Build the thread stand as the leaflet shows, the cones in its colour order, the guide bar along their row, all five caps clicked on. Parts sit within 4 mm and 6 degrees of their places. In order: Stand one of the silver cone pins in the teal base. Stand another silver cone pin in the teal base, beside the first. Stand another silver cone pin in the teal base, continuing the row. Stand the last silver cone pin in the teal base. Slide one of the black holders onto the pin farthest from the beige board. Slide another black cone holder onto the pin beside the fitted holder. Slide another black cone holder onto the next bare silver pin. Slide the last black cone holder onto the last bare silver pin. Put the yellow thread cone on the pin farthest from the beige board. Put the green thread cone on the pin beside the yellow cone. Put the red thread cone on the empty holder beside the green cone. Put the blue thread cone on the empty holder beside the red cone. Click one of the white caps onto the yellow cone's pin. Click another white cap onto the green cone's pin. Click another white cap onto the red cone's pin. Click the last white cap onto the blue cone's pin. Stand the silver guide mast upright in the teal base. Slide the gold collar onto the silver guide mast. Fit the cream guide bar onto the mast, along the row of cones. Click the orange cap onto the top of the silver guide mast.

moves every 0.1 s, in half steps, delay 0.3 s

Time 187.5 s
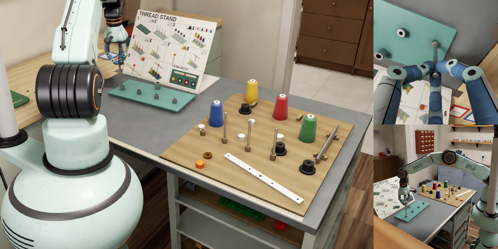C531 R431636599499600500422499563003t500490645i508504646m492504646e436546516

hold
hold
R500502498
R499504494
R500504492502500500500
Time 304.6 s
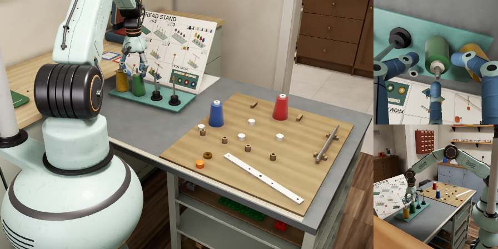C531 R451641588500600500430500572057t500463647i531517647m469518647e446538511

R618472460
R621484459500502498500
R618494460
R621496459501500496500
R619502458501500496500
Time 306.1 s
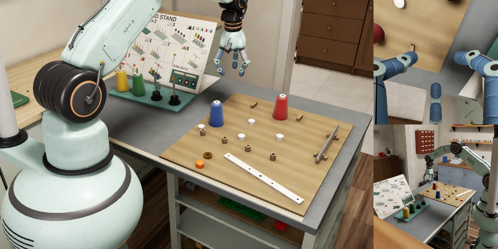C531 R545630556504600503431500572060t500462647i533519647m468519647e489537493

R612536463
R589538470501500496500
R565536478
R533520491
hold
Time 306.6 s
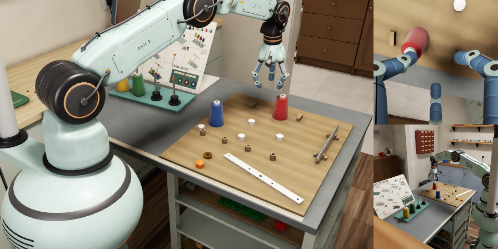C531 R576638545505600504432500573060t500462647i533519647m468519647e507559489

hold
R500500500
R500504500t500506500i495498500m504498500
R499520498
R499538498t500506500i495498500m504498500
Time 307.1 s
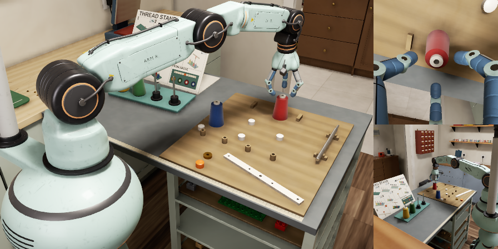C531 R585643542506600505432501573060t500462647i533519647m468519647e512572488

R499538498t500506500i496497500m504497500
R500530500t500506500i496497500m504497500
R500516500t500506500i496497500m504497500
Rt500506500i495498500m504498500
Rt500506500i495498500m504498500
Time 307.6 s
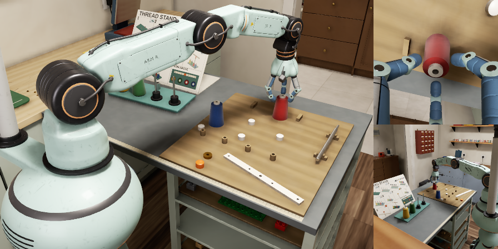C531 R585649542506600505432501573047t500470647i528516647m472516647e512573488

Rt500502500i499499500m501500500
Rt500507497i492494497m508495497
Rt500512494i485490492m515491493
Rt500516492i479487489m520488490
R500500500i480488490
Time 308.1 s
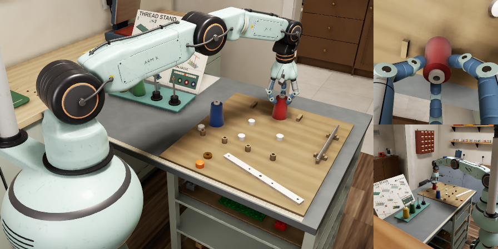C531 R585651542506600505432501573038t500476648i524515647m475514647e512574488

hold
Rt500512495i484490492m516491493
R498496501t500510496i487491494m513492495
R485476505
R467452511i486492494
R435438522t500511496m514492494
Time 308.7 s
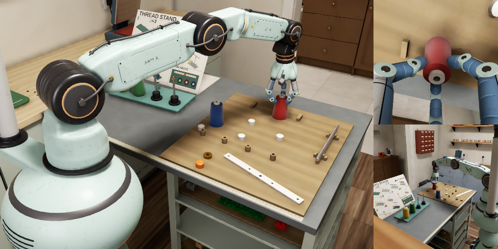C531 R585651542506600505432501573035t500477646i523514646m477514646e512574488

R407436529t500513495i483490493m516491493
R391438534t500514494i482489491m518490491
R387446533t500515494i481488491m519489491
R384450536i481488490
R384454536
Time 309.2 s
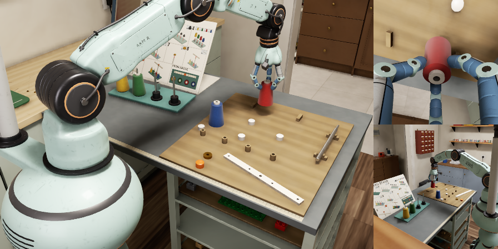C531 R568638547507600505432501573035t500477646i523514647m477513646e503553489

R384456536500498502500
R384460538
R384462538
R384464538
R384468536
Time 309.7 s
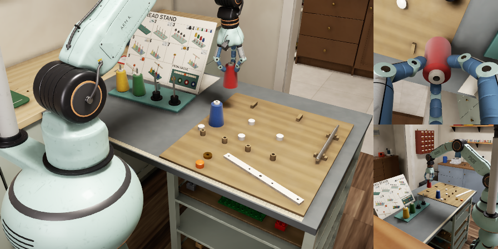C531 R536625557507600505431501572035t500477646i523513646m477513646e484531490

R383472536
R380474537500498502500
R380478539
R378486539
R380498537
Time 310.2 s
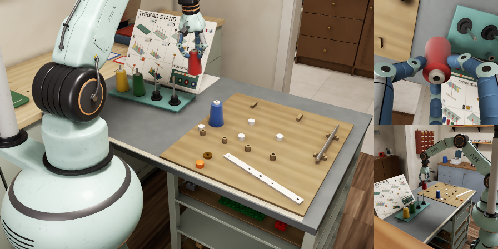C531 R504616567507600505431501572035t500477646i523513646m477513646e467521491

R398520533
R422546525
R456582514
R486606505i480490490m518489491
R500600500
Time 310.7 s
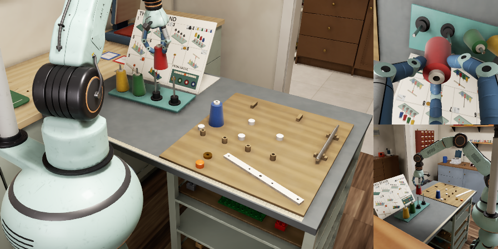C531 R473617576507600504431502572035t500477646i523513646m477513646e454520495

R500576498
R500540498
R500512498
hold
hold
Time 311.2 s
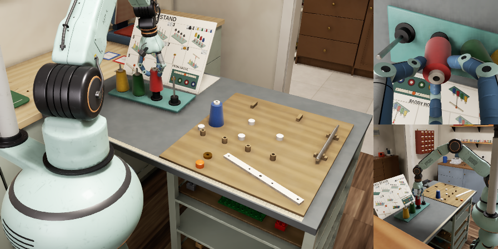C531 R469641578507600504431502572035t500477646i523514646m477513646e453529504

hold
R500502500500500498500
R498504500501500496500
R496506499503500497500
R498506500503500497500i481488490
R500506500
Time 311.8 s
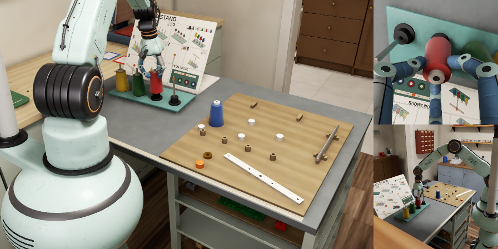C531 R469641578507600505431502572035t500477646i523514646m477513646e453530504

R500506500
R500504500
hold
R498504500
hold
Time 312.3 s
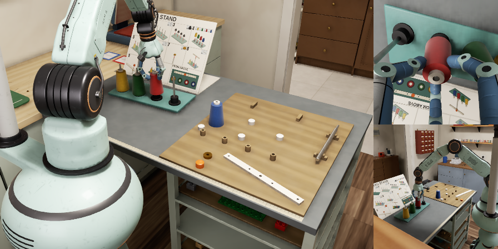C531 R469643578509599506431502572035t500477647i523513646m477513646e452530505

R500504498
R502504499
R502506500
hold
R500506500t500515493i482489491m519490491
hold
R500510500
R500512500
R500500500
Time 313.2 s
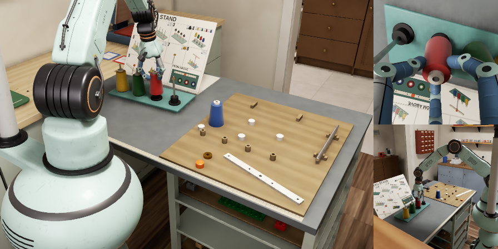C531 R469643578509599506431502572035t500477646i523513646m477513646e452530505

hold
hold
hold
hold
hold
hold
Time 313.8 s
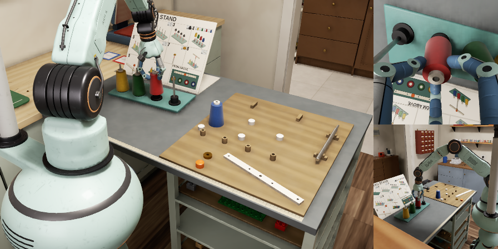C531 R469643578509599506431502572035t500477646i523513646m477513646e452530505

R500502498500500502500
R500502498497500503500
hold
R498502500
R500504500
hold
R501502502
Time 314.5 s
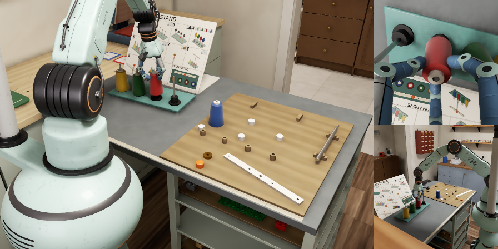C531 R469643577508600505431502572035t500477646i523513646m477513646e453530505

hold
R500500502
R498500501
hold
R498502500
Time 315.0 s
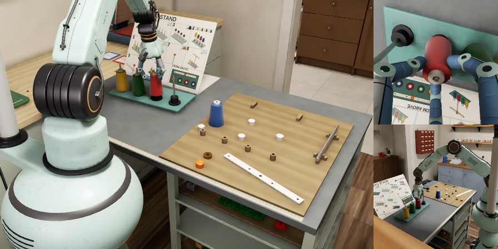C531 R469644578508600505431502572035t500477646i523513646m477513646e453531505

R500504498
R502506499
R502506500
R500508500
R500508500
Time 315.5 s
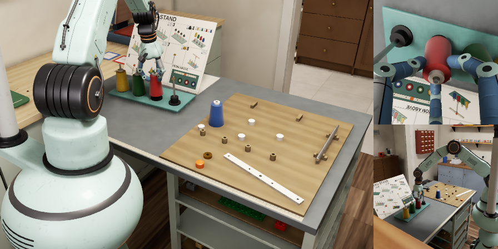C531 R469645577508600505431502572035t500477646i523513646m477513646e453531505

R500508500
R500508500
R500508500
R500508500
R500506500
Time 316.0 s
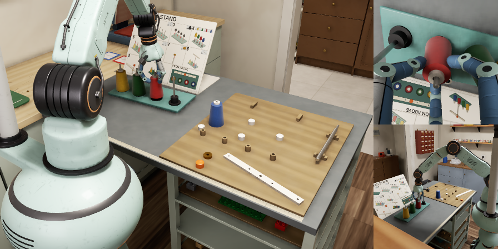C531 R469647578508600505431502572035t500477646i523513646m477513646e453532506

R500504500
hold
hold
R500498500t500513495i484491493m516490492
R500496500t500505498i493496498m507496497
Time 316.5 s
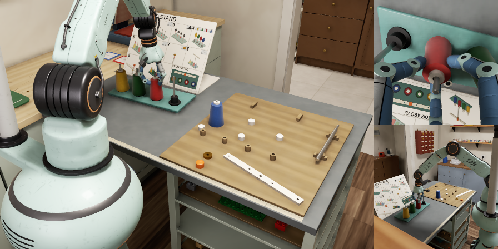C531 R469649578508600505431502572035t500477646i523513646m477513646e453533507

R500496500t500499500i501500500m499500500
R500492500t500497500i502501500m498501500
R505468497t500496500i504502500m496502500
R513442489500500502500t500487500i510506500m490506500
R538432468t500489500i508505500m492505500
R566434446498500501500i504503500m495503500
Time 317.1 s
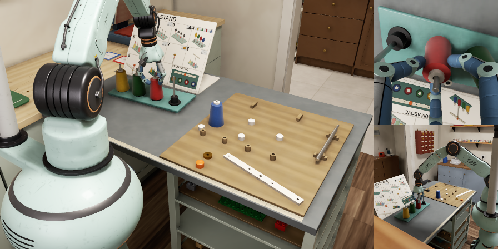C531 R469648578508600505431502572039t500474647i525514646m475514646e453533507

R586450430497502503500i501501500
R596474426497502505500
R598494425495500505500
R599506421495500503500
R599516419495502503500
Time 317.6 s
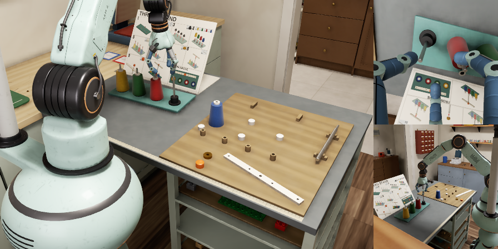C531 R482632567506600504431501572059t500462646i533519646m467519646e459521495

R597522422
R594530424497500503500
R591536427
R571540445
R546538462498502500500
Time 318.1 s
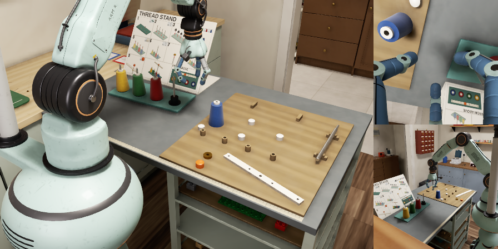C531 R509634545502600502432500573060t500462646i533519646m467519646e472519486

R521524480
hold
hold
hold
R500522500t500505500i496498500m504498500
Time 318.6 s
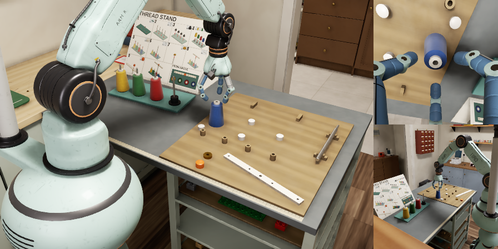C531 R526643532499600501432499573060t500462646i533519646m467519646e482523483

R500542500
R500542500t500505500i496498500
R500528500t500505500i496498500m504498500
R498514500t500504500i496498500m504498500
Rt500504500i496498500
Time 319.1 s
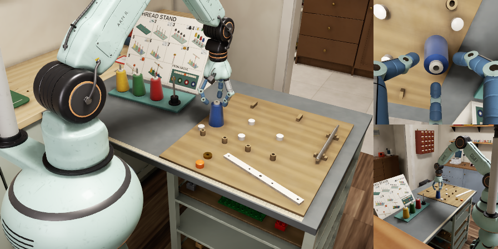C531 R526648532500600500432500573053t500466646i530518646m470517646e484525485

Rt500504500i496497500m504498500
Rt500504500i496497500m503498500
Rt500504500i496497500m503498500
Rt500499500i501500500m504498500
Rt500503499i496497499m504498499
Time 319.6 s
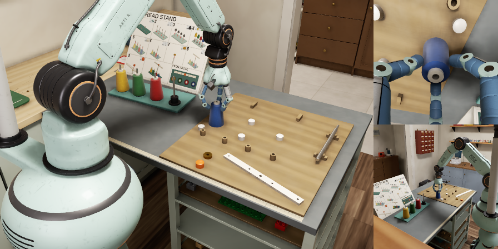C531 R526651532500600500432500573041t500472646i525515646m475515646e485527486

Rt500510496i488493495m511494495
Rt500512495i485492493m512493494
Rt500511496i486493494
R500496502m511493495
R494474507
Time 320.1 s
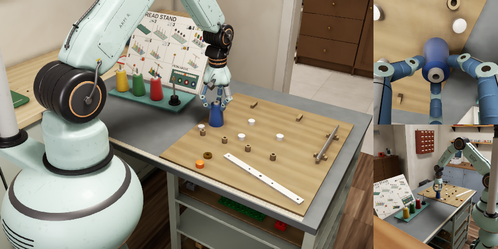C531 R526651532500600500432500573036t500475646i523513646m478513646e485527486

R486448515
R468428531500498500500
R448420547t500511496i486491493m514492494
R436422561t500513495i484490492m516491493
R431428566t500514494i482489491m517490492
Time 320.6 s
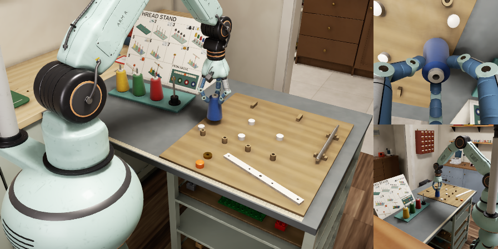C531 R524644534500600500432500573035t500475646i522513646m477513646e482524485

R428434571
R425440573500498500500
R420450576
R420462576
R434494562
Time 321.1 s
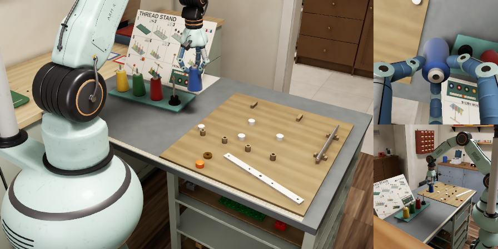C531 R505623552501600500431500573035t500475646i522513646m478513646e469517486

R452528544
R476570523501498502500
R495598505
R500594498
R500570498
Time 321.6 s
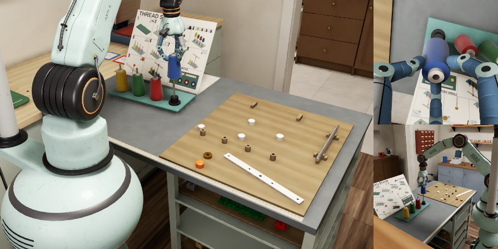C531 R488622568501600500431501572035t500475646i522513646m478513646e461521494

R500538498
R500512500
hold
hold
R500500500
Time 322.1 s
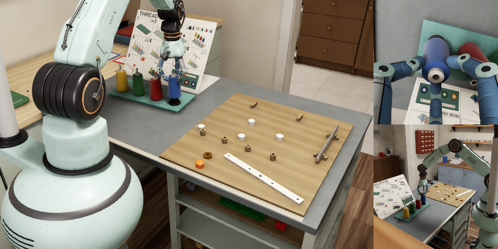C531 R488641568500600500430500572035t500475646i522513646m478513646e464529501

R500502500
R498504500
R498506500
R500506500498500500500
R500506500
R500506500
R498504500
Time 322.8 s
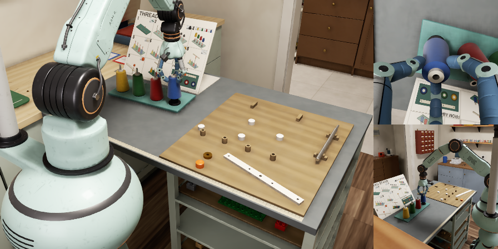C531 R487642568500600500430500572035t500475646i522513646m478513646e464529501

hold
R499500498
R500502498
R502502499
hold
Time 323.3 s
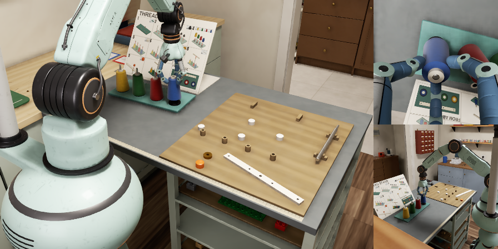C531 R487643568500600499430501572035t500475646i522513646m478513646e464530502

R501500502
hold
R500502502
hold
R498504500
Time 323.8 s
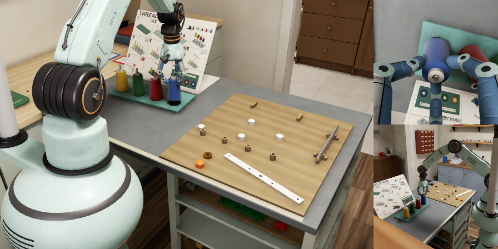C531 R487644568500600499430501572035t500475646i522513646m478513646e464531502

R500506498
R500508498
R500508500m517489492
R500508500
R500508500
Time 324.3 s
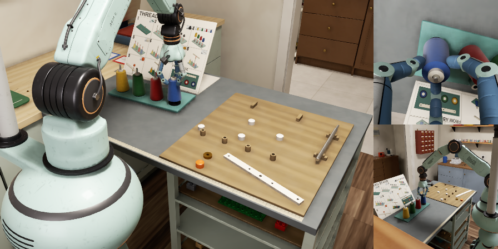C531 R487645568500600499430501572035t500475646i522513646m478513646e464531502

R500508500
R500506500
R500506500
R500506500
hold
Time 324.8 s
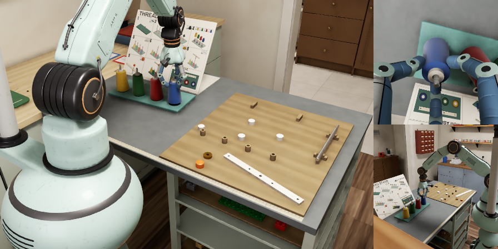C531 R487647568500600499430501572035t500475646i522513646m478513646e464532503

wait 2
Rt500511496i485491493m514491494
Rt500495503i500500502m499499502
Rt500471506i521512506m476513506
Rt500455504i539523504m463521505
Rt500456498i540524499m458525498
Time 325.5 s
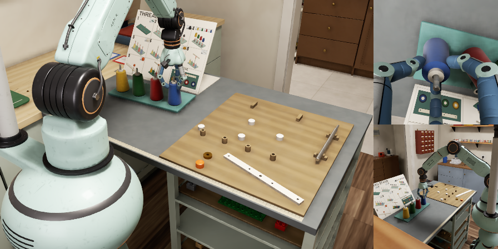C531 R487648568500600499430501572035t500475646i522513646m478513646e465533503

Rt500472495i528517495m471518494
Rt500485496i516509495
Rt500493498
Rt500496498
Rt500498499
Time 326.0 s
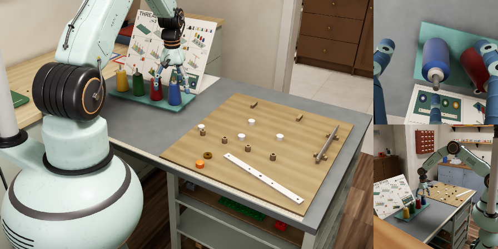C531 R487648568500600499430501572132t500425649i563537650m435537649e465533503

R500496500t500513500i490494500m510494500
R500490498
R501486494t500512500i491495499m510494500
R507486489t500506499i492496499m509495499
R511490480t500505500i491495500m510494500
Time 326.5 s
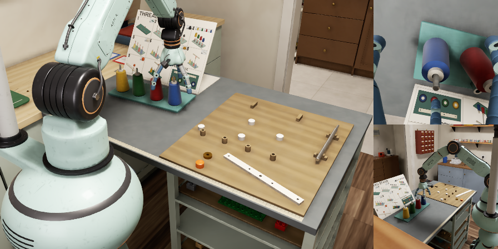C531 R487648568500600499430501572142t500420647i568539647m432539647e464533503

R515494471500498500500t500505500i490494500m510494500
R519496465t500506500i490494500m511494500
R521498462500498500500t500507500i490494500m510494500
R522502460t500508500i490494500m510494500
R524504460500498500500t500508500i490494497m510494495
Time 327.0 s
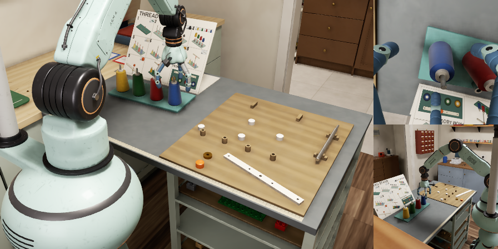C531 R490645563500600500430500571106t500436647i552530647m449530647e465529500

R522504458500496500500t500509500i490494493m510494492
R522506458t500509500i490494489m512493487
R522508458500498500500t500509498i489494489m510494490
R522510460500496500500t500512492i492495492m503498494
R522512460498496500500t500512489i497498496m503499498
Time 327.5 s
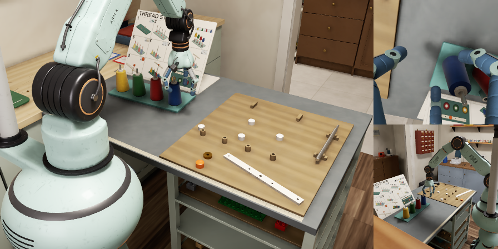C531 R496646553500600500428500569073t500448647i536521644m465520642e468525495

R522512460498496500500t500512489i498499499m502499500
R522512460t500509496i497498499m503498499
R522514460500498500500t500505501i490494495m509494495
R521516462500496500500t500497502i499500500m501500500
R521518462t500499497m498501501
